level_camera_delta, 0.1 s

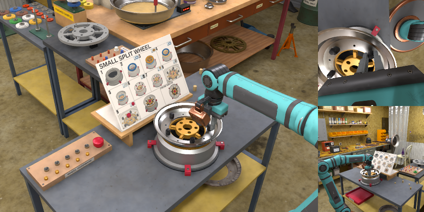R 215 879 1040, 0 100 0, 72 0 -70, 17. Base. Camera 986, 1 60 80, 100 -2 0

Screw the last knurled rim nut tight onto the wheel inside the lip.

R500500499501575501493 B500500500
